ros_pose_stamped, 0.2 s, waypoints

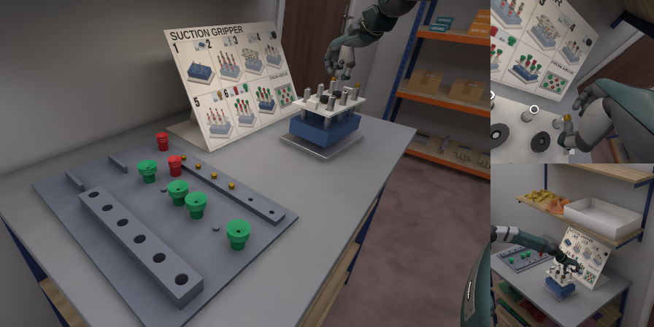R 591 -228 156, 5 -2 -100, 91 -42 5, 15, tips 17 26 106, 17 68 107, 7 44 74. Base. Camera 224 507 365, 57 -62 -54, -71 -70 5
pose: {position: {x: 0.5913, y: -0.2277, z: 0.1556}, orientation: {x: 0.841, y: 0.540, z: 0.014, w: 0.023}}
gripper: {position: 0.0145}
thumb: {thumb_x: 0.0172, thumb_y: 0.0262, thumb_z: 0.1065}
index: {index_x: 0.0172, index_y: 0.0678, index_z: 0.1075}
middle: {middle_x: 0.0066, middle_y: 0.0435, middle_z: 0.0737}
base: {forward: 0.0000, left: 0.0000, turn_left: 0.000}

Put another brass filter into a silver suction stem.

pose: {position: {x: 0.5919, y: -0.2175, z: 0.1661}, orientation: {x: 0.837, y: 0.547, z: 0.015, w: 0.023}}
gripper: {position: 0.0147}
thumb: {thumb_x: 0.0172, thumb_y: 0.0263, thumb_z: 0.1060}
index: {index_x: 0.0171, index_y: 0.0677, index_z: 0.1074}
middle: {middle_x: 0.0066, middle_y: 0.0440, middle_z: 0.0745}
